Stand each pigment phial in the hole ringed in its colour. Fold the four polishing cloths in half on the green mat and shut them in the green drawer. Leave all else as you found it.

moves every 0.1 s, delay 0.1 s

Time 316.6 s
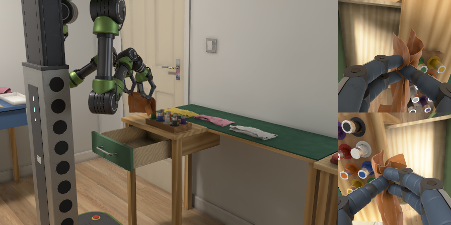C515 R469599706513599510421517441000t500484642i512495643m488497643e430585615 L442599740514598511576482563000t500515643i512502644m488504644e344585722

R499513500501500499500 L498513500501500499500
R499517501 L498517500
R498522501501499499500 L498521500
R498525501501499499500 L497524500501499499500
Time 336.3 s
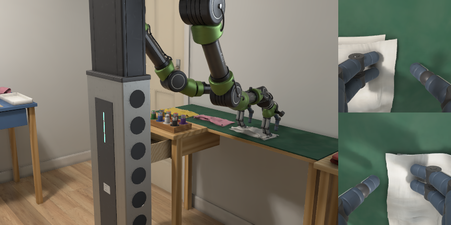C515 R627639690520597516424526440040t500471646i512529647m488528646e552574601 L602639727520597516573474564040t500529646i512472647m488472646e502571670

R503500502 L507499506i500501500
R503500502i500499500 L506499506
R503499502 L506499506
R502499502 L505500505i500500499
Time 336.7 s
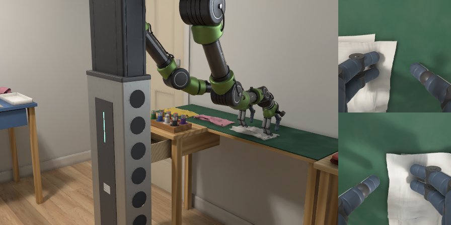C515 R628639691520597517424526440040t500471646i512528647m488528646e553573602 L604639729520597516573474564040t500529646i512472647m488472646e505568672

L504500504
R500500500 L502501502
hold
hold
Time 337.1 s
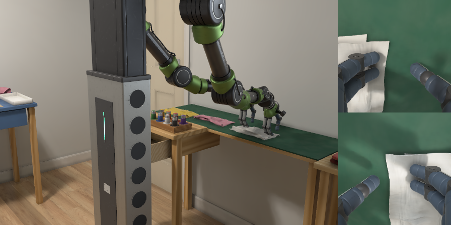C515 R628639691520596517424526440040t500471646i512528647m488528646e553573603 L606639731520597516573474564040t500529646i512472646m488472646e507566673

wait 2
R500500500 L499500500
R500501500 L499502500i500501501
L500503500
hold
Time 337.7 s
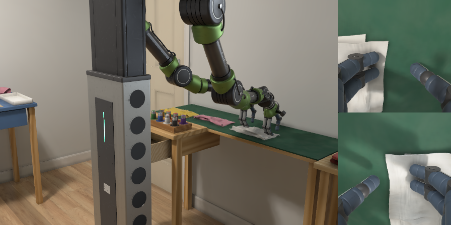C515 R628639691520596517424526440040t500471646i512528646m488528646e554573603 L606639731520597516573474564040t500529646i512471646m488472646e507566674

R500502500 L500504500
Ri500500501m500501501 L499503500
Li500502501
hold
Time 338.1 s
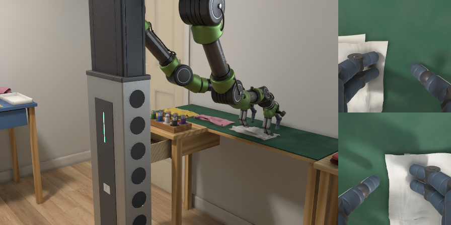C515 R628639691520596517424526440039t500471646i512527647m488528647e554572603 L606639731519597516573475564040t500529646i512471647m488472646e508565674

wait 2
Ri500501500m500501500 L500503501i500502500
R501502501 L501502502
L502502503
R502502502 L503502504
R502501502 L503501505i500504501
